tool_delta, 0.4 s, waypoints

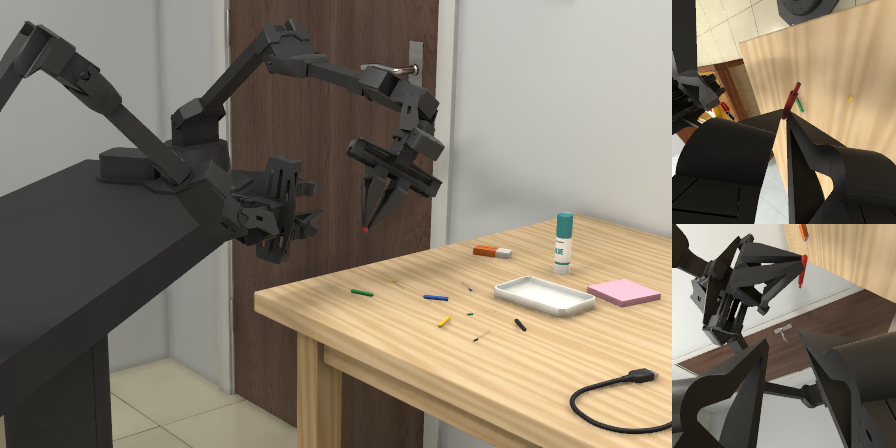R -25 414 1606, 54 5 84, -13 99 2, 30. L 56 449 1622, -39 81 -43, 85 49 16, 5. Camera 548, 0 27 96, 100 -1 0

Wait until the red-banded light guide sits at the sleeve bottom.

R486486490500500500500 L519515513490518560496
